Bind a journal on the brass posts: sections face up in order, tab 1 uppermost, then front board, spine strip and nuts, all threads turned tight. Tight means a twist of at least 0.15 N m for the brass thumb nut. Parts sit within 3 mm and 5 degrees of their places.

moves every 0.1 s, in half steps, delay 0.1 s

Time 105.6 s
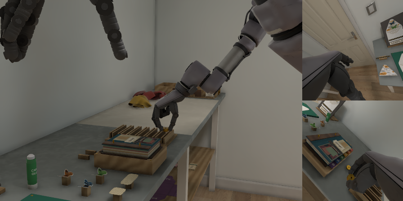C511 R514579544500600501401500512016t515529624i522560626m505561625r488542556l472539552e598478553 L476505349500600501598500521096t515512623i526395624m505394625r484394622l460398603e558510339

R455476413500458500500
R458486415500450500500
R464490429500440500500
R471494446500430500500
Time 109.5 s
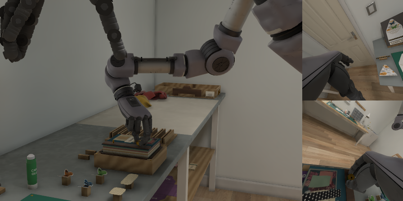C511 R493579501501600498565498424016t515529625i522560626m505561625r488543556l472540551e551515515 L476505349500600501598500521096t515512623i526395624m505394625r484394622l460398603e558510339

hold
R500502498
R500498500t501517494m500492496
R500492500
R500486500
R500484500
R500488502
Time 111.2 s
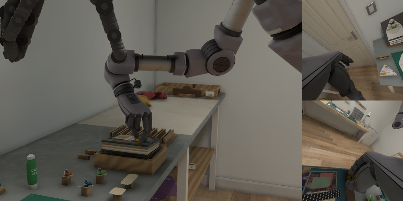C511 R493576501502600503565501424016t515529624i521559626m505561624r488543556l472540551e551515515 L476504349500600501598500521096t515512623i526395624m505394625r484394622l460398603e558510339

R498506498
R500506500
R500506502
R500506502
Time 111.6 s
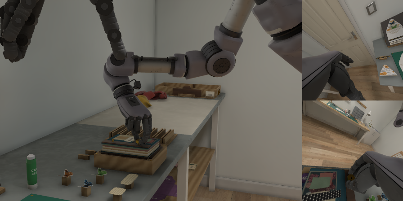C511 R493577500502600504565502424016t515529624i521559626m505561624r488543556l472540551e551516513 L476505349500600501598500521096t515512623i526395624m505394625r484394622l460398603e558510339

R500506500
R500506500502500500500
R500506500
hold
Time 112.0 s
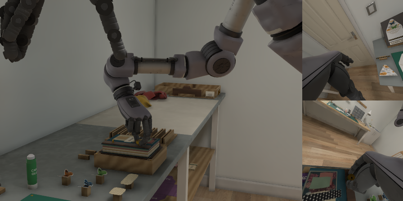C511 R493578501502600505565502424016t515529624i521559626m505561624r488543556l472540551e551516512 L476505349500600501598500521096t515512623i526395624m505394625r484394622l460398603e558510339

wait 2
R500502500
R500500500
R500500502500502500500
R500500502500504500500
R499500504500506500500
R499500504500508500500
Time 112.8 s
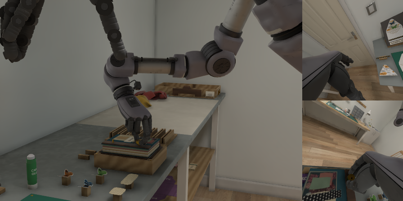C511 R493578501503600505564502423016t515529624i521559626m505561624r488543556l472540551e551516513 L476505349500600501598500521096t515512623i526395624m505394625r484394622l460398603e558510339

R499500504500510500500
R499502504500510500500
R499502504500510500500
R500504500500508500500
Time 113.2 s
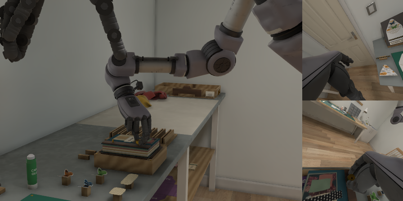C511 R493578501503600504558502419016t514529624i521559626m505561624r488543556l472540551e552515515 L476504349500600501598500521096t515512623i526395624m505394625r484394622l460398603e558510339

R498502498502508500500
R498502498
R498502498500502502500
hold
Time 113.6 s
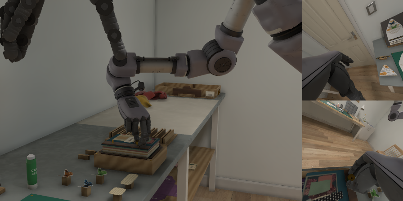C511 R492579501503600505554502416016t514529624i521559626m505561625r488543556l472540551e552515516 L476505349500600501598500521096t515512623i526395624m505394625r484394622l460398603e558510339

R500502498t503518495i499490496m500493498
hold
hold
R500502500495514503500
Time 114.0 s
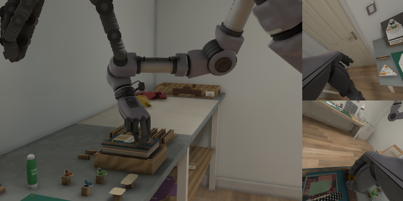C511 R492579501503600505554502416016t514529624i521559625m505561625r488543556l472540551e553515516 L476505349500600501598500521096t515512623i526395624m505394625r484394622l460398603e558510339

R500502500491532506500t503517495i499492497m500494498
R500502500495564507500
R498502498497592504500
R498502498498606502500t502516496
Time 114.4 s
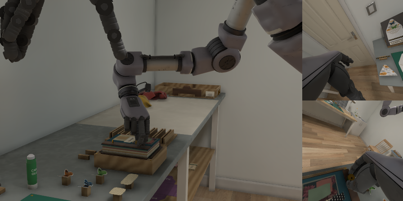C511 R492579501500600501540501408016t515529624i522559625m505561625r488543556l472540551e559512523 L476505349500600501598500521096t515512623i526395624m505394625r484394622l460398603e558510339

R498502498498608502500
R498502500500610502500t502515496
R498502500500604502500
R498502500497578504500m500494498
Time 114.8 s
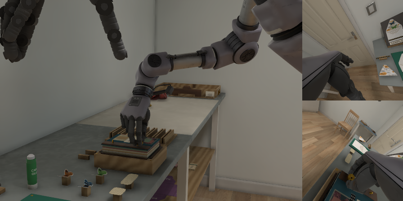C511 R492579500500600501465501406016t515529624i522559625m505561625r488543556l472540551e576507533 L476505349500600501598500521096t515512623i526395624m505394625r484394622l460398603e558510339

R498502500499550504500
R498502500500538502500
R498502500500538500500
R498502500500536500500
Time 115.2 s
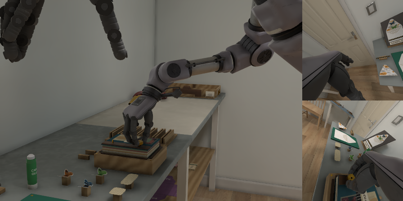C511 R492579500500600500423500436016t516529624i522559625m505561625r488543556l472540551e586509529 L476505349500600501598500521096t515512623i526395624m505394625r484394622l460398603e558510339

R498502500500540500500
R498502502500566500500
R498504502502594500500
R498504500502604500500
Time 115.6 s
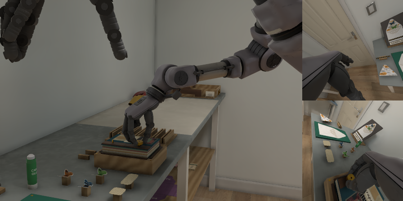C511 R491579500500600499405500469016t516529624i522559625m505561625r488543556l472540551e592513520 L476505349500600501598500521096t515512623i526395624m505394625r484394622l460398603e558510339

R498502502502606500500
R498502502502610500500
R500502502502610500500
R500502502502608500500t500515496
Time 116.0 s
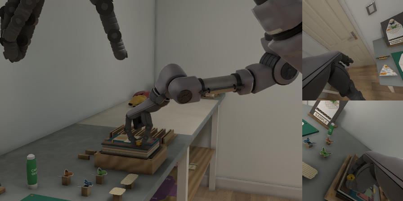C511 R491579501500600499410500544016t516529624i522559625m505561625r488543556l472540551e594521497 L476505349500600501598500521096t515512623i526395624m505394625r484394622l460398603e558510339

R500502502502610500500
R502502502500610500500
R502502502500610500500
R502502502500608498500
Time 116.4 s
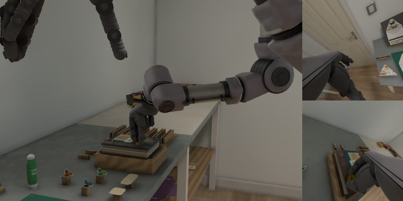C511 R491579501499600499469501595016t514529624i522559625m505561625r488543556l472540551e581525481 L476504349500600500598500521096t515512623i526395624m505394625r484394622l460398603e558510339

R502502500500606498500
R502502500500588498500
R502502500500564498500t504515496i500493498m500493497
R502502500500536498500
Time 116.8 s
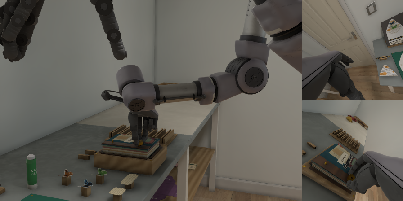C511 R491579502498600500540501592016t513529624i521559625m505562625r488543556l472540551e563525479 L476504349499600501598500521096t515512623i526395624m505394625r484394622l460398603e558510339

hold
hold
hold
R502500498500498498500t501508498i500496499m500497499
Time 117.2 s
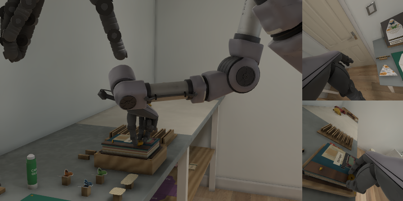C511 R491579502499600500554500584016t515529624i522559625m505561625r488543556l472540551e559524479 L476505349500600501598500521096t515512623i526395624m505394625r484394622l460398603e558510339

R504498499500492498500t499500500i500499500m500499500
R504498499500480500500t500499500i500501500m500501500
R502498498500462500500
R500498500500432500500t500499500i500501500m500501500
